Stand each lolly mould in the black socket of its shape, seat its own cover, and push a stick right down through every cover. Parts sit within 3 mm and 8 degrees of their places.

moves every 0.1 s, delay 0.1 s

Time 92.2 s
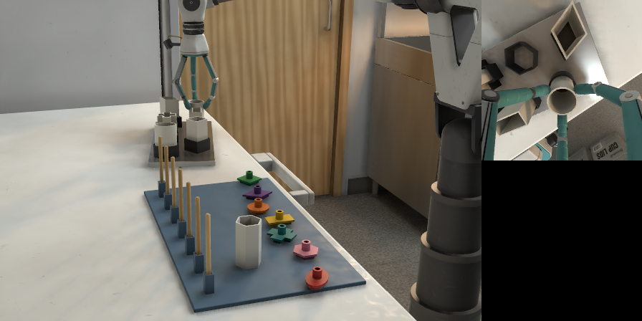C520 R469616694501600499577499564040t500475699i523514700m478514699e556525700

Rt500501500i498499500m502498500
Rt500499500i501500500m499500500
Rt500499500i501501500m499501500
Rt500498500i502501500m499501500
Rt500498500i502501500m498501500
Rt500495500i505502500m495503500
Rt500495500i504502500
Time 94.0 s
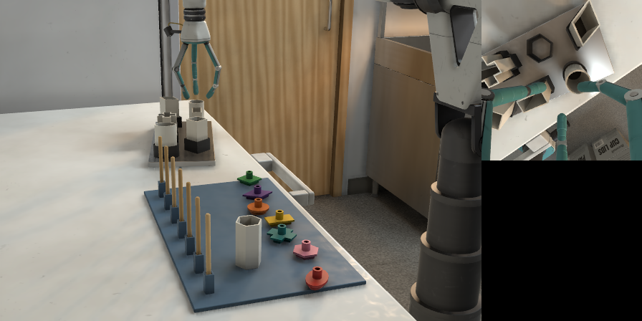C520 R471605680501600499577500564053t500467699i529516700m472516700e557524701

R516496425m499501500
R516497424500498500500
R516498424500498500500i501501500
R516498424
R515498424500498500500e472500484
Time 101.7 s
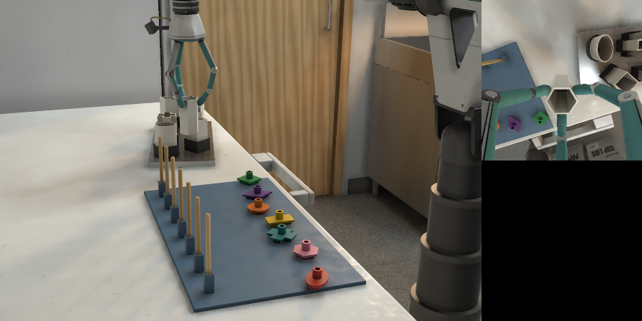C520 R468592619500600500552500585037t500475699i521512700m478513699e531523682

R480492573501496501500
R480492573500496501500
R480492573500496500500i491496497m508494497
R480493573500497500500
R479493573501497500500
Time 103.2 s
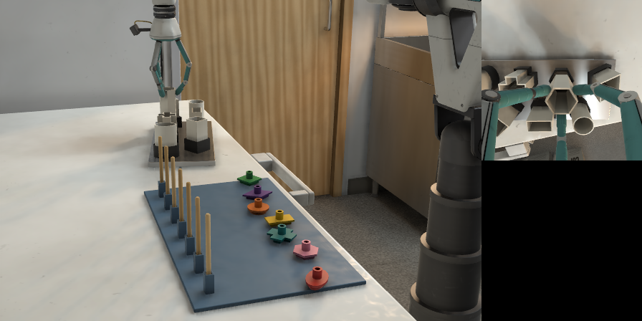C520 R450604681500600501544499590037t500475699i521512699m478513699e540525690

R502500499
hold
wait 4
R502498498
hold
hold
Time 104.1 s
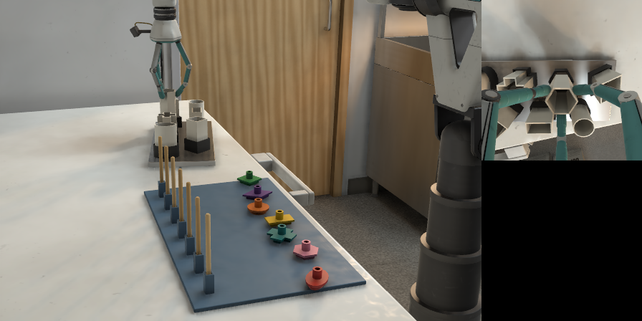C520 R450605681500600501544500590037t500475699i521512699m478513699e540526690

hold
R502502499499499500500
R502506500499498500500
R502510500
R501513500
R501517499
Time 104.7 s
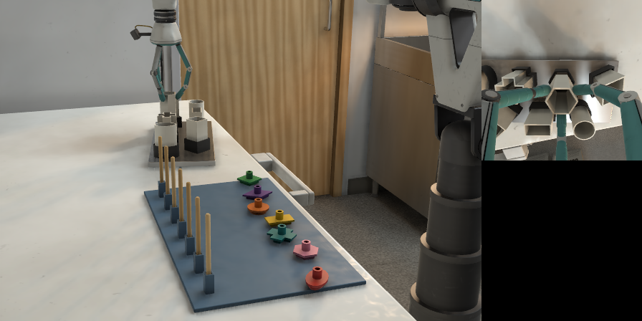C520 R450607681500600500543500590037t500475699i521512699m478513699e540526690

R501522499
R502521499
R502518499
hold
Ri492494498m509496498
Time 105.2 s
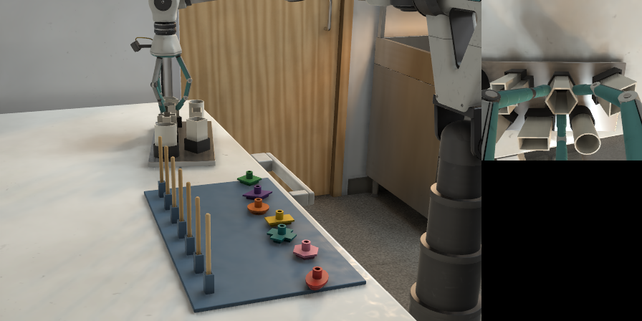C520 R450615681500600500543500591037t500475699i521512699m478513699e539528689

hold
R502499499
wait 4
Rt500504498i493496498m506497498
Rt500501500i498499500m502499500
Rt500499500i501500500m499500500
R502498499t500499500i501501500m499501500
Rt500498500i502501500m498501500
Rt500498500i502501500m498501500
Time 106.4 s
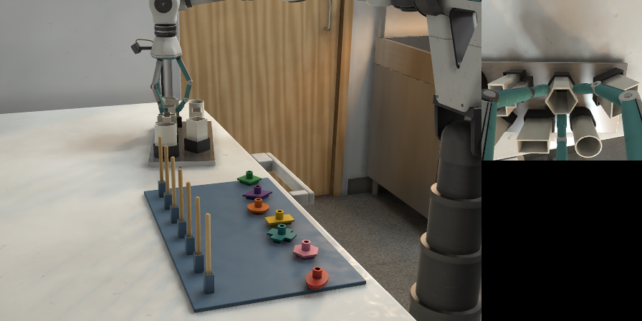C520 R450616681500600500542500591041t500473699i523513700m476514699e539529689

Rt500495500i505503500m496502500
hold
hold
Rm499501500
R501497499
R501488499
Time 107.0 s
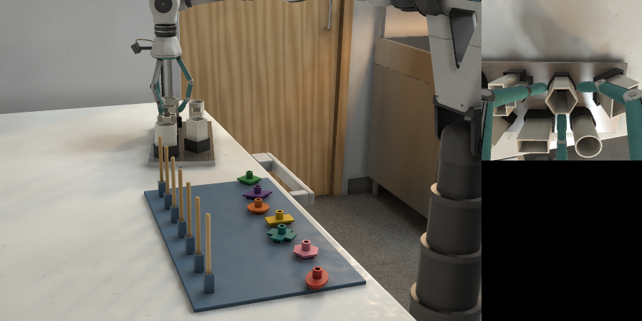C520 R450616681500600500542500591051t500468699i528516700m472516699e539529689

R502478498
R506469492
R512465484
R521470470
R530479457t500502501i497499500m502498500
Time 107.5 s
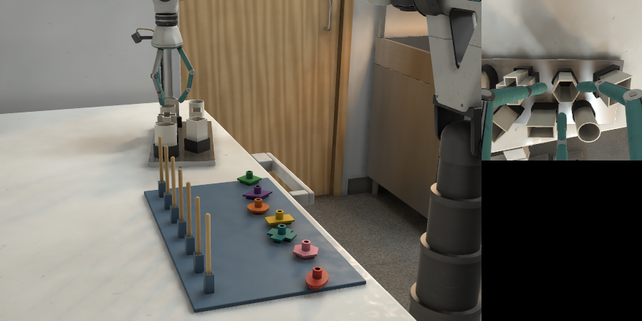C520 R452606677499600500543501591052t500468699i528516700m472516699e542526691

R536491447t500507501i492496500m507496500
R540498442t500511500i490494500m510494500
R541504440500499499500t500504499i494497499m505497499
R541506440t500502500i499499500m501500500
R541507440t500501500i499500500m501500500
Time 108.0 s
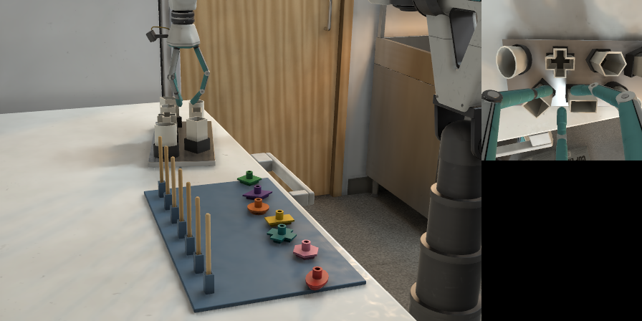C520 R466605656499600501542500591033t500476699i519511699m480511699e547526695

R541507439t500506499i494496499m506496499
R542508439t500502500i498499500m501499500e496499499
R542508439t500502500i498499500m502499500
R541508439t500499501i502501501m499501501
R541508440499499499500
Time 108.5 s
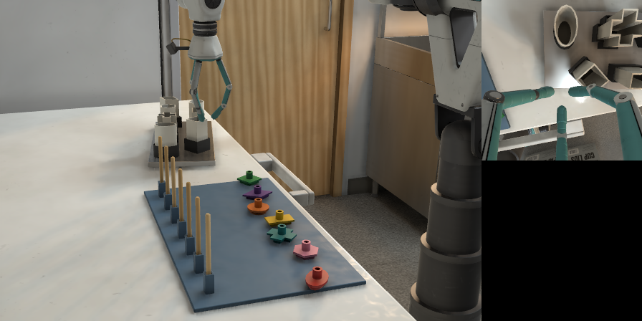C520 R480608634499600501542500591025t500481699i516509699m483510699e546526694

R541508440
R541508440
R541510440
R541513441e474503479
R537518445e473506476
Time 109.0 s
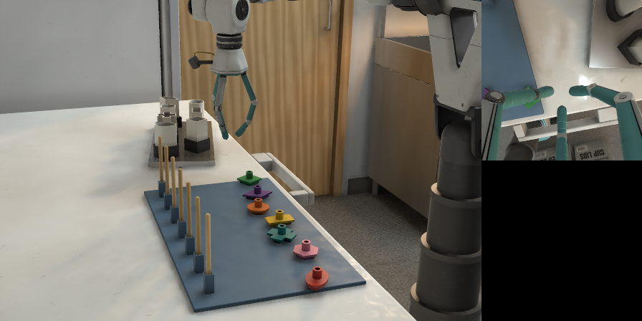C520 R497613609500600500541500591027t500480700i517510700m483510700e536528687

R533523452
R524525466500499500500
R516524479
R509517490
hold
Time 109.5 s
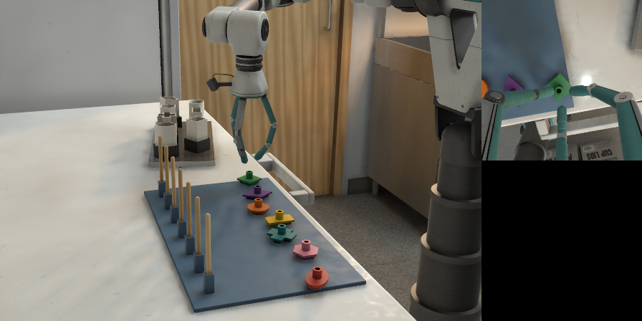C520 R506621596500600501540499591027t500480700i517510700m483510700e528531679

hold
hold
R501499499
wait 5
R501499499
hold
hold
R501507499
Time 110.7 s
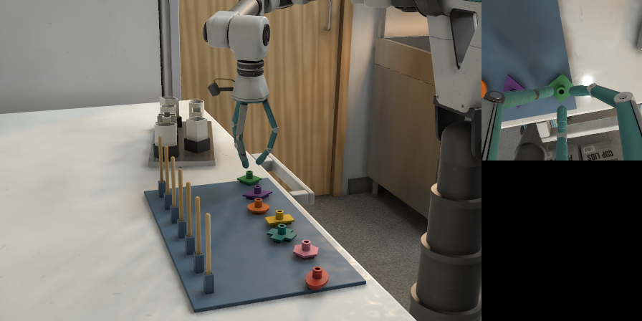C520 R506623595500600500540500592027t500480700i517510700m483510700e528532679

R501515499
R501522499
R501522499
R501516499
hold
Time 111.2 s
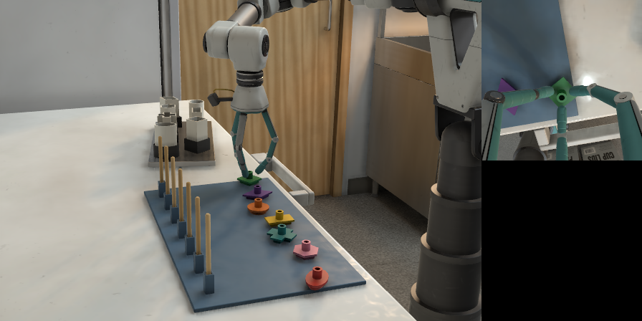C520 R506630595500600500540500592027t500480700i517510700m483510700e527534677

hold
Rt500504500i497498500m502498500
Rt500506500i495497500m504497500
Rt500506500i495497500m504497500
Rt500506500i495497500m504498500
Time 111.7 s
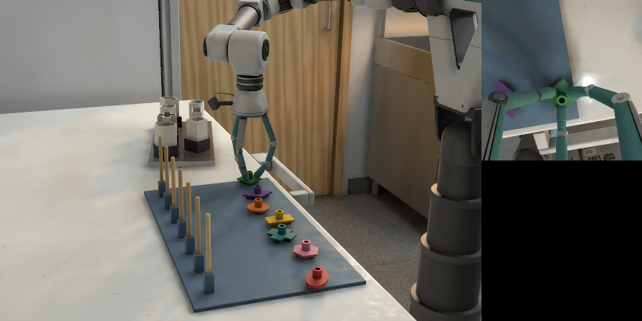C520 R506631595500600500540500592017t500486700i513507700m486508700e527535677

Rt500506500i495497500m504498500
Rt500506500i499500500m505498500
Rt500504498i495497498m504498498
Rt500507496i489494495m509494496
R501498500t500504498i491495497m506495497
R501489501i493495497m506496498
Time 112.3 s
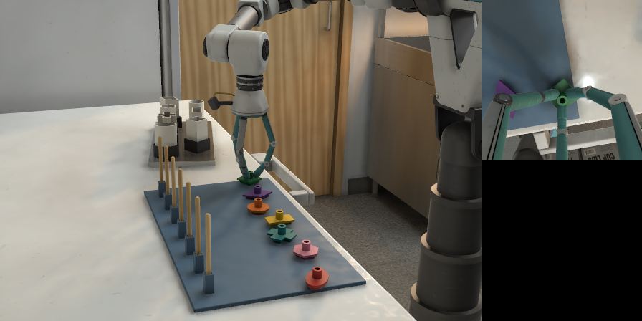C520 R506631595500600500540500592012t500489699i511506700m488507700e527535677

R499478505
R491467516t500505498
R483461529
R475460541500499500500
R470463550
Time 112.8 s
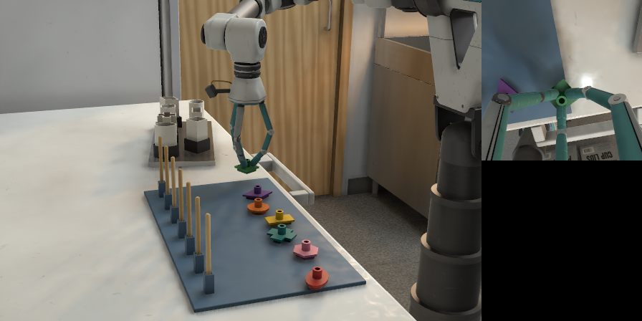C520 R502622601500600500540500592012t500489699i510506700m488506700e532531684

R467467554500498500500
R466470556t500506498m507497497
R465472556500498500500i493496497
R465472557m508496497
R465473557500498501500i492495497
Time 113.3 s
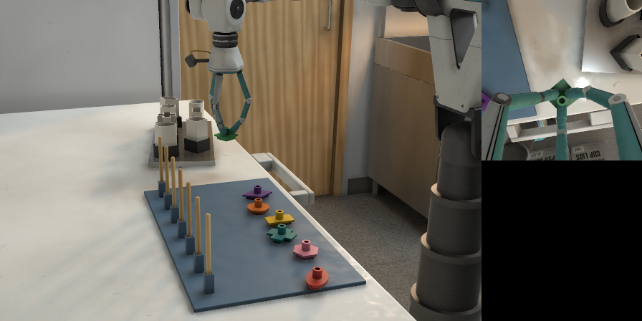C520 R489610622500600500538500592012t500489699i511506700m489507699e543527693

R466475558
R467480556501498501500
R469488552
R476499539501499500500
R484507526
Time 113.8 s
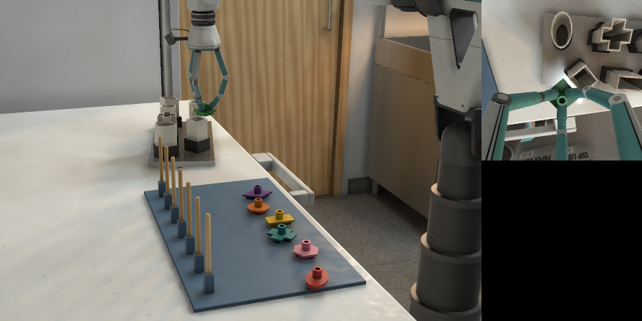C520 R476602642500600499536501593012t500489699i511506700m489507699e548526696

R493509513
hold
hold
R501499500
hold
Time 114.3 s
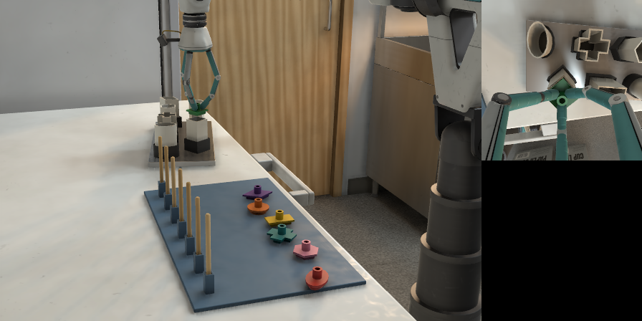C520 R472605649500600500536500593012t500489699i511506700m489507699e548526696

hold
R501501499501501501500e499498500
R501505498502501501500e497498499
R501508498e497498499
R501511498502501500500
R501511499
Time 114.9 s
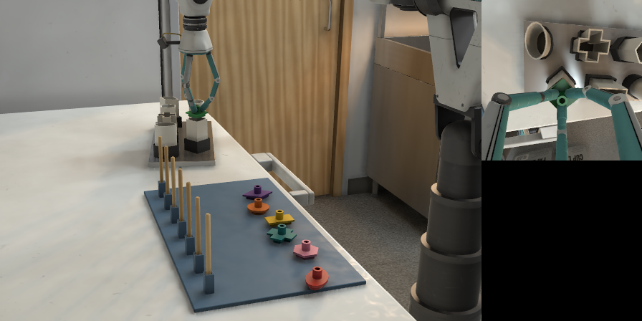C520 R472607649500600502537499593012t500489699i511506700m489507699e547526695

R501511500
hold
R501504499
hold
Ri491495497m508494497
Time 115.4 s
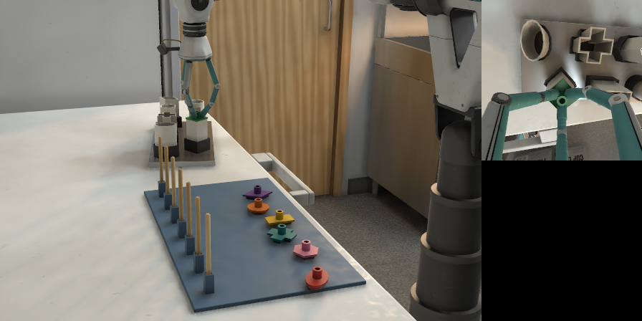C520 R472610649500600502537498593011t500489699i510506699m489507699e547526695

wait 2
R502500499
R502499499t500505499i493496498m506496498
Rt500502499i498499499m502499499
Rt500499500i501500500m499500500
Rt500498500i501501500m499501500
Rt500498500i502501500m498501500
Rt500497500i502501500m498501500
Rt500493500i506503500m495503500
Rt500492500i506503500m494503500
Rt500493500i506503500m494503500
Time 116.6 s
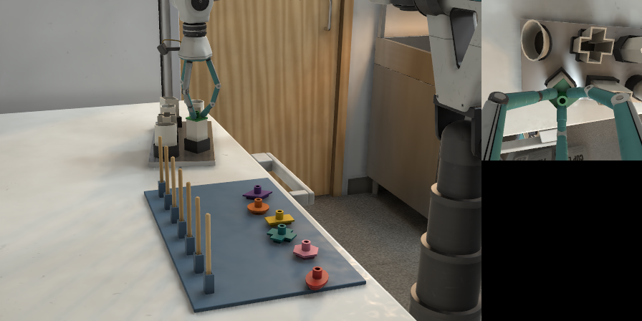C520 R472610649500600502537498593023t500483699i515509699m484509699e547526695

Rt500496501i501501500m496502501
R501497499m500500501
R501489499t500502500i496498499m503498500
R502480497t500508498i491495497m509495497
R506474489i491495497m509495497
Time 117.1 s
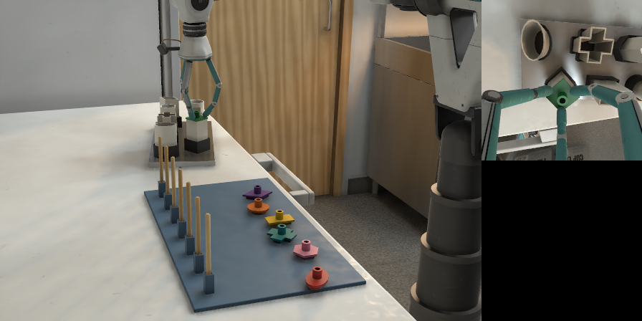C520 R472610649500600503537498593029t500478700i517510699m481510700e547526695

R512475478t500499501i503502502m498501501
R521484462i507504503
R527494448
R532503439499500500500
R534509436
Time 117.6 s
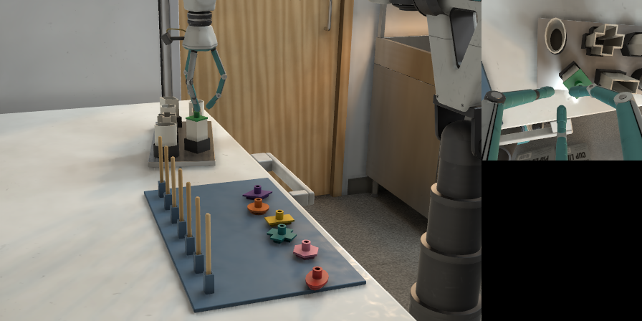C520 R478603637499600503537498593027t500480700i517510700m483510699e544525693

R535512435499501500500
R535513435e476502482
R534514435499501499500
R534514435
R534514435
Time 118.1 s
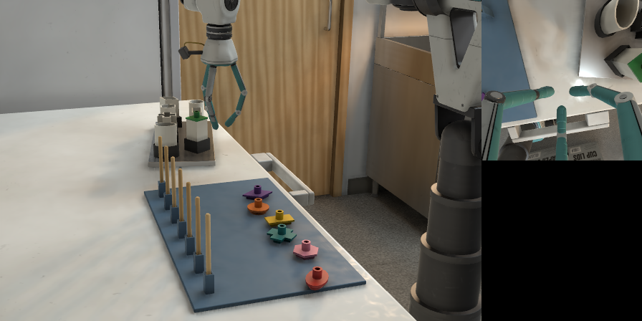C520 R489607614499600502538498593027t500480700i517510700m483510699e536526687

R535514435499500500500
R535515435e467508463
R534516436498501500500e468508460
R532519439
R529522445
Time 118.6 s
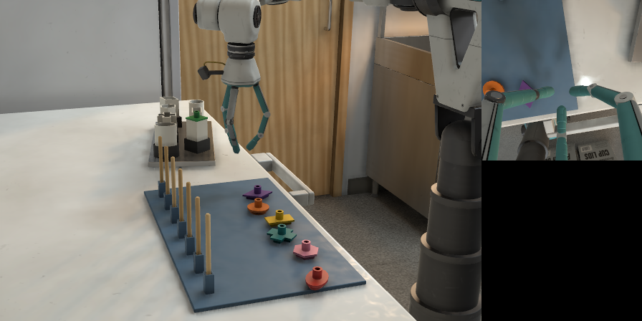C520 R502614589500600501538499592027t500480700i517510700m483510699e523529673

R523524459
R516522473
R509515486
R505508494
hold
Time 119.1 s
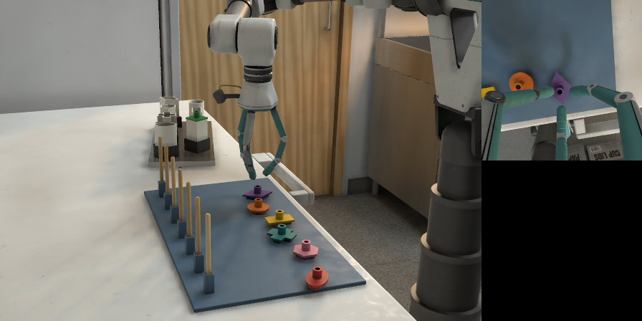C520 R510623573500600500539500592027t500480700i517510700m483510699e514534660

hold
hold
hold
R501507500
R502515500
R502522500
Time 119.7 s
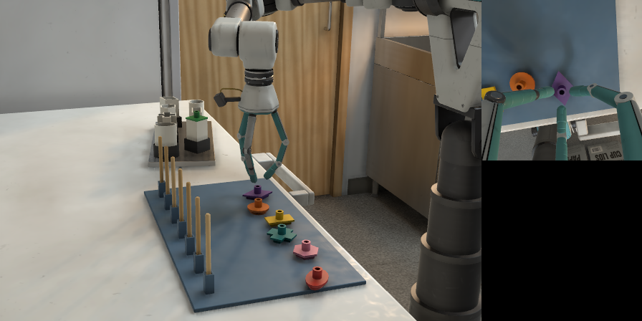C520 R510624573500600500539500592027t500480700i517510700m483510699e514535660

R502522499
R501516499
R501508499
hold
Rt500503500i497498500m502499500
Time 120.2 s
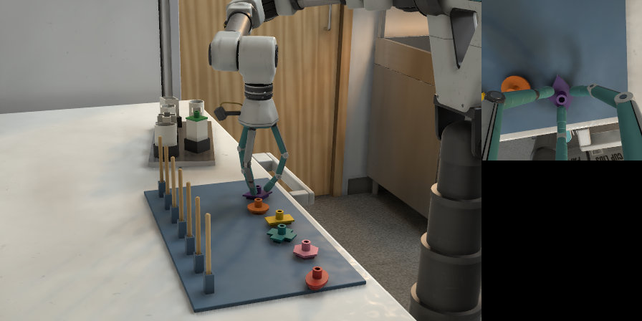C520 R510631573500600500539500592027t500480700i517510700m483510699e514538659

Rt500506500i495497500m504498500
Rm504498500
Rt500506500i495497500m504498500
Rt500506500i495497500m504498500
Rt500506500i495497500m504498500
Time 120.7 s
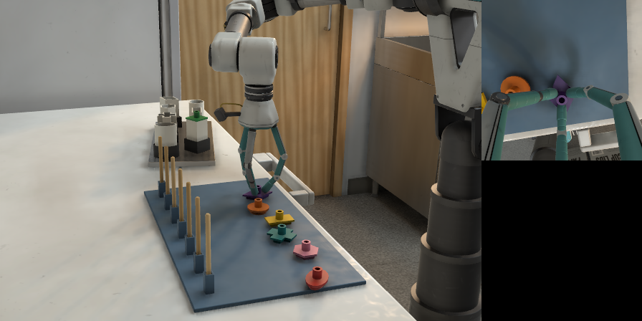C520 R510631573500600500539500592014t500488700i511507700m487507699e514538659

Rt500503499i497498499m502499499
Rt500506497i492495496m507496497
R502497500t500507496i490494495m509494496
R501488500t500507497
R501476500
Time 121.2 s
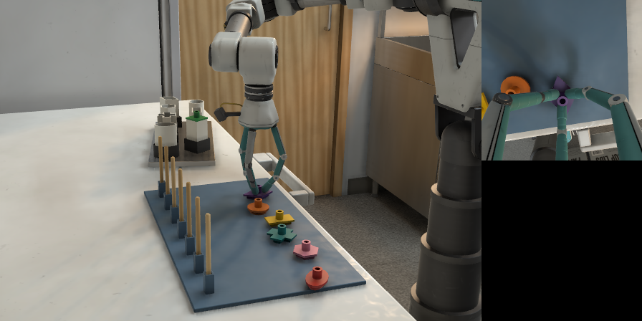C520 R510631573500600500539500592011t500490699i510506700m488507699e514538659

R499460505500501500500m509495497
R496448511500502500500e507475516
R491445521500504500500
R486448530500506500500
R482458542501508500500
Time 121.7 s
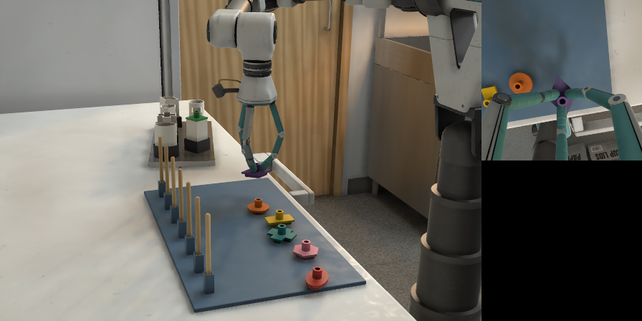C520 R508615577500600500541501591011t500490699i510506699m488507699e518530666

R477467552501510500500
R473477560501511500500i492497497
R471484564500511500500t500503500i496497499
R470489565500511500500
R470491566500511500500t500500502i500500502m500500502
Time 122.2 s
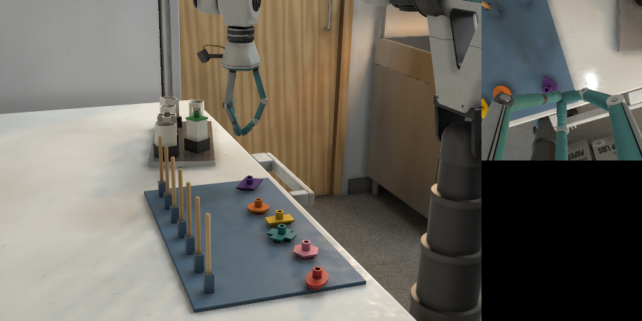C520 R498604598500600500553500585000t500494698i505503698m494503697e531526683

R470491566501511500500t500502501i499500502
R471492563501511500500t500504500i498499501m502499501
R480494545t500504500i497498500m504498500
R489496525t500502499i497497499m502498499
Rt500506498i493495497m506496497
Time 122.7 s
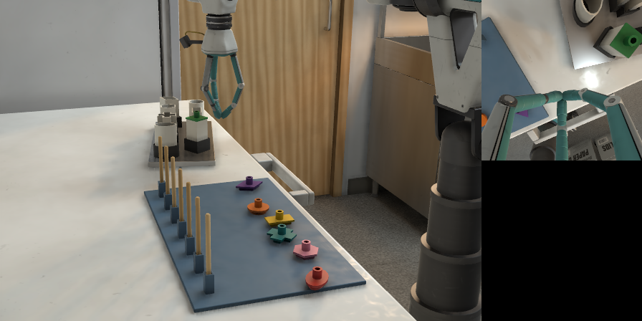C520 R488602621500600500564500577000t500495700i505504700m494504700e541526691

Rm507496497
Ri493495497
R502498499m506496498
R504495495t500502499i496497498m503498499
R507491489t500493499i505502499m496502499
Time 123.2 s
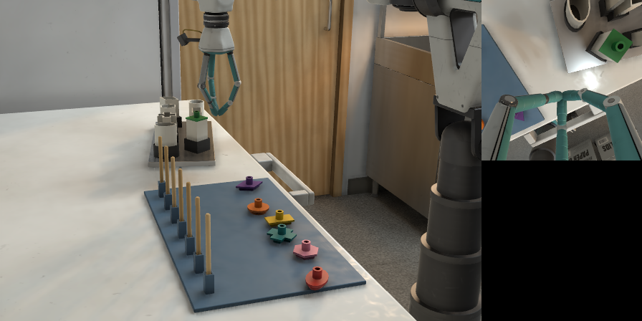C520 R487601623500600500565500576000t500495700i505503700m494503700e542526692

R514496476t500486500i511506500m490506500
R522504462500501500500t500487500i512506500m489506500
R528516451500502500500
R531524445
R532530443500502500500
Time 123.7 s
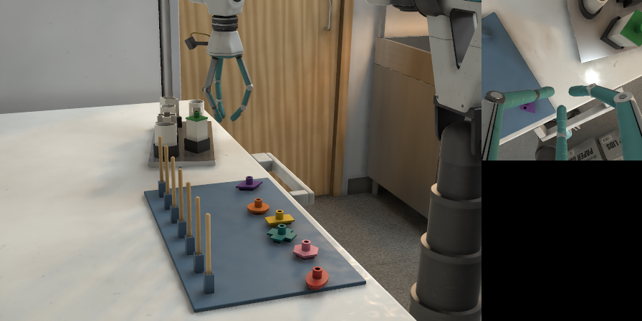C520 R494604609500600500566500575026t500480699i517509700m483509699e536527687

R532534444500502500500
R530536448500502500500e472513471
R527538453499502500500e475513471
R521534464499502500500
R515529476
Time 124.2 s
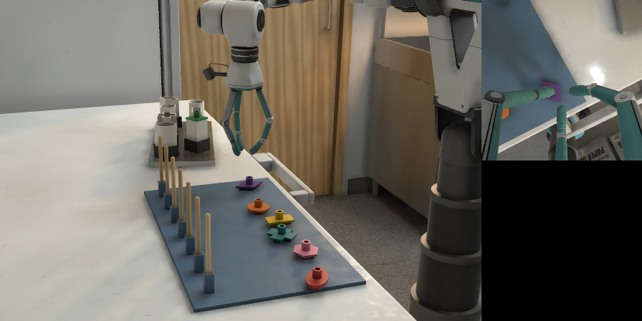C520 R504617591500600501568500574027t500480699i517510700m483510699e526531677

R509519487
hold
R503504498
hold
hold
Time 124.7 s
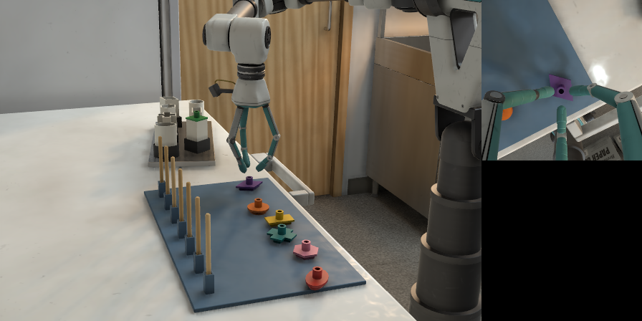C520 R506623586500600500568500573027t500480699i517510700m483510699e522534672

hold
R500507499
R500514499
R500521499
R500521499
R501515499
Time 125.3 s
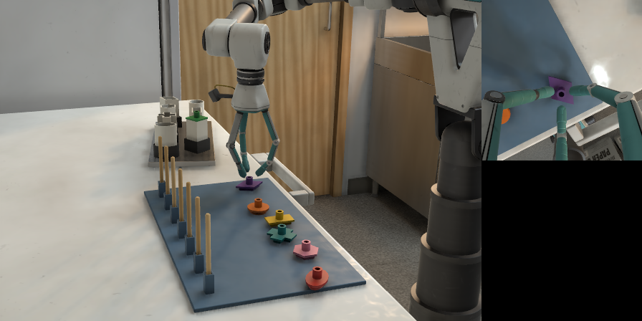C520 R506628586500600500568500573027t500480699i517510700m483510699e522537671

R501508499
hold
Rt500503500i497499500m502499500
Rt500505500i495498500m504498500
Rt500505500m504498500
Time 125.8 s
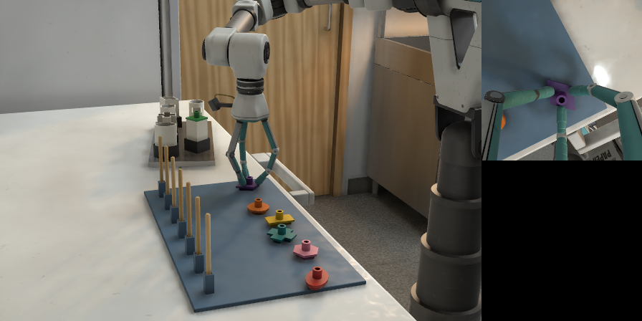C520 R506631586500600500568500573024t500482699i516509700m484509699e522537671

Rt500505500i496497500m504498500
Rt500505500i496497500m504498500
Rt500505500i496497500m504498500
Rt500501500i498499500m501499500
Rt500505498i493496497m506496498
R501497500t500507497i490494496m509495496
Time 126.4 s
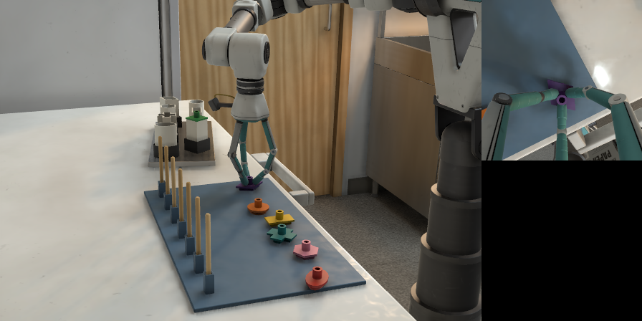C520 R506631586500600500568500573013t500488700i511507700m488507700e522537671

R501488500
R501476501
R499460505501502500500
R496448511501504500500i492494496m507495497
R491444520501506500500
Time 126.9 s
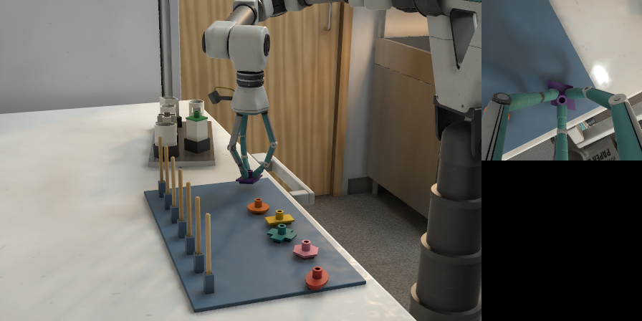C520 R505624587500600500569500572011t500489699i510506700m489506699e523534673

R487448529500509500500
R481457540500511500500
R476467549500513500500
R473476557500514500500
R471483561500514500500
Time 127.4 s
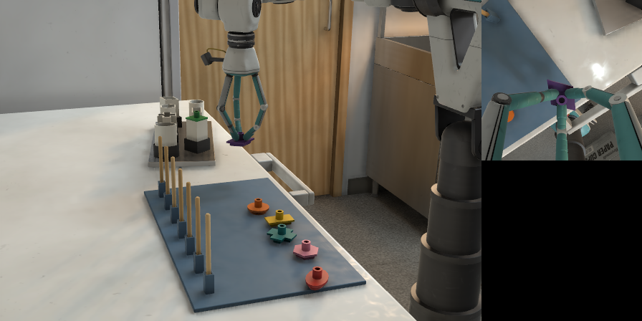C520 R500607599500600500577500564011t500489699i510506699m489506699e530529682

R470487564501515500500
R470490565501515500500
R469491565501515500500
R469490565501515500500
R469490565501515500500
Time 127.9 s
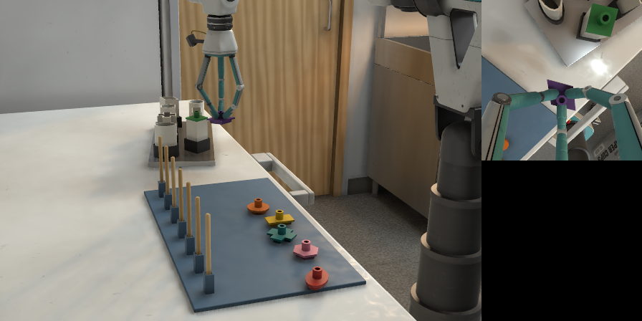C520 R486602626500600500589500546011t500489699i510506699m489506699e545526694

R470490565501515501500
R469490565500515501500
R470491565500515501500
R469491565501515501500
R469491565501515501500
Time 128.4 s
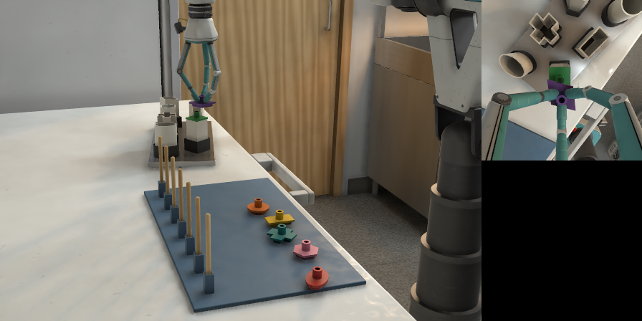C520 R473599652501600500596500527011t500489699i510506699m489506699e550526697

R469490565501516500500
R470490565501516500500
R470490564501515500500
R470491564501515501500
R470495564501514501500
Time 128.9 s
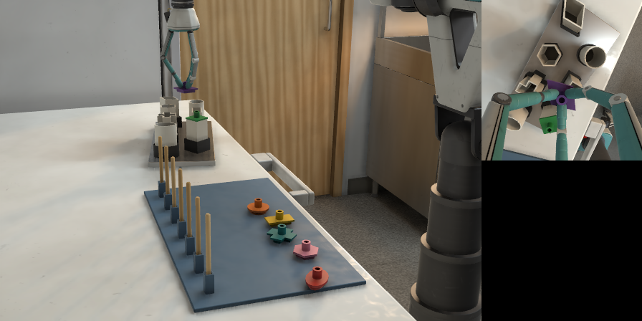C520 R462596675501600500600499508011t500489699i510506699m489506699e549526696

R471500563501513501500
R474511555501510501500e472499481
R479521545501507501500e473500480
R487525530
R493523518
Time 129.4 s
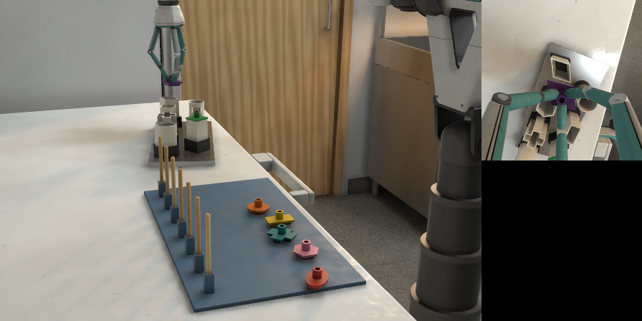C520 R450599700501600499600499491011t500489699i510506699m489506699e538526689

R498516508501501501500
R500508503501501501500
hold
hold
hold
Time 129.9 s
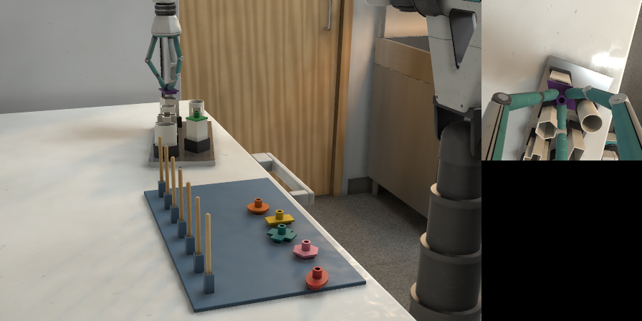C520 R448605704500600500599500490011t500489699i510506699m489506699e537527688

hold
hold
R503498498
R504498497i493494497
hold
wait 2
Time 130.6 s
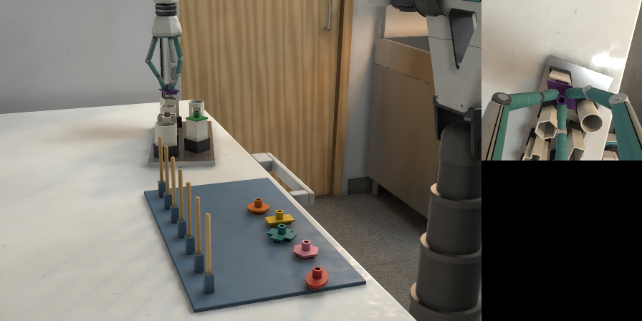C520 R448605703500600501599500490011t500489699i511506699m489506699e538527688

R502498499
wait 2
R502500499500502501500
R502502499500503501500
R502506500500503502500
R502509499500503502500
R502512499
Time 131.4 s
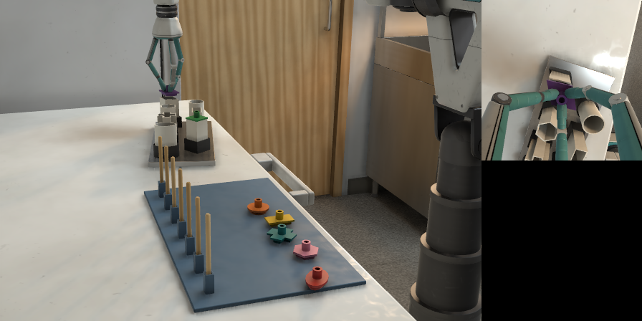C520 R448607704499600501599501487011t500488699i511506699m489506699e539527689

R502512499
R502509499
hold
hold
hold
